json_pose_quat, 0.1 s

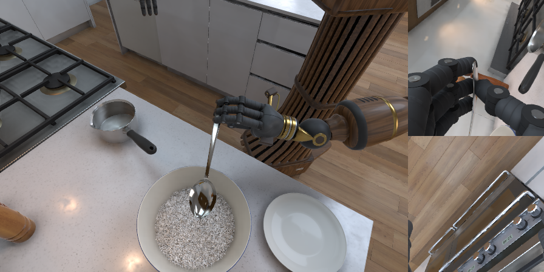R 698 -237 195, 0 0 -100, 0 100 0, 126, tips 0 -75 145, 23 74 147, 0 74 147, -23 74 147. L 563 431 206, 93 -32 16, 4 -35 -94, 0, tips 0 7 143, 23 -8 147, 0 -6 146, -23 -6 146. Camera 686 786 598, -14 -60 -79, -98 20 2
{"right": {"position": [0.698, -0.237, 0.195], "rotation": [0.000, 0.000, -1.000, 0.001], "gripper": 0.126, "thumb": [0.000, -0.075, 0.145], "index": [0.023, 0.074, 0.147], "middle": [0.000, 0.074, 0.147], "ring": [-0.023, 0.074, 0.147]}, "left": {"position": [0.563, 0.431, 0.206], "rotation": [0.337, -0.457, 0.459, -0.682], "gripper": 0.000, "thumb": [0.000, 0.007, 0.143], "index": [0.023, -0.008, 0.147], "middle": [0.000, -0.006, 0.146], "ring": [-0.023, -0.006, 0.146]}}

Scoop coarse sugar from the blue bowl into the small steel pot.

{"right": {"position": [0.699, -0.238, 0.195], "rotation": [0.001, 0.000, -1.000, 0.000]}, "left": {"position": [0.566, 0.431, 0.208], "rotation": [0.321, -0.470, 0.448, -0.689], "thumb": [0.000, -0.019, 0.127], "index": [0.023, 0.013, 0.135], "middle": [0.000, 0.011, 0.138], "ring": [-0.023, 0.011, 0.138]}}
